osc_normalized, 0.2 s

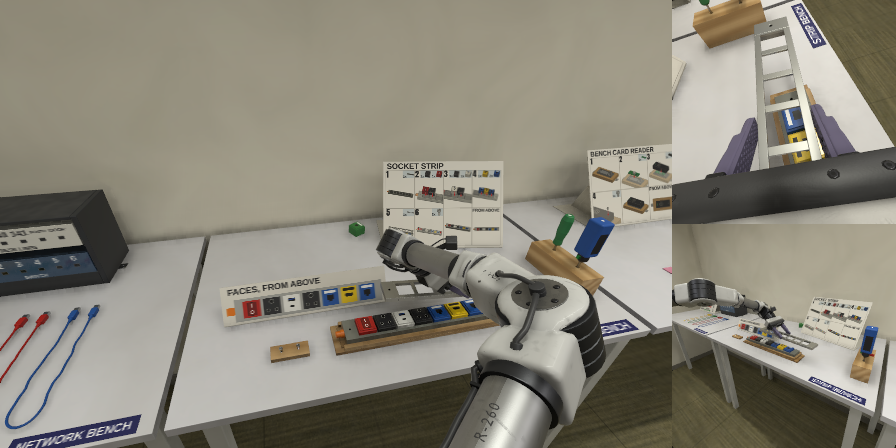R 754 -444 115, -9 -81 -57, -99 11 0, 58. Base. Camera 257 -18 646, 83 -18 -53, -21 -98 0

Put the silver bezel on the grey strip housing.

[0.000, 0.000, 0.000, 0.000, 0.000, 0.000, 0.13, -0.119, 0.117, 0.000]
